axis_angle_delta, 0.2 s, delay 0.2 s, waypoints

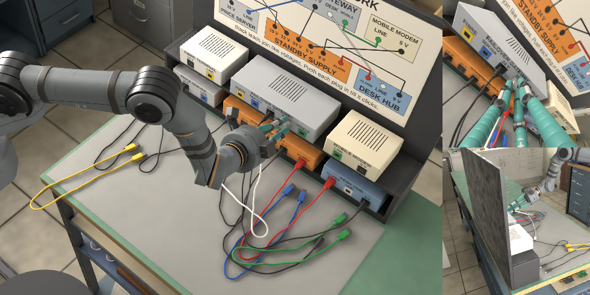R 677 -402 162, 93 0 -36, 36 0 93, 16. Base. Camera -140 -830 1257, 48 36 -80, 64 -77 4

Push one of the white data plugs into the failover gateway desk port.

position: -0.2 0.0 0.0; rotation: 0.47 0.87 -0.15 0.1; gripper: 2.8
base: 0.0 -0.1 0.0
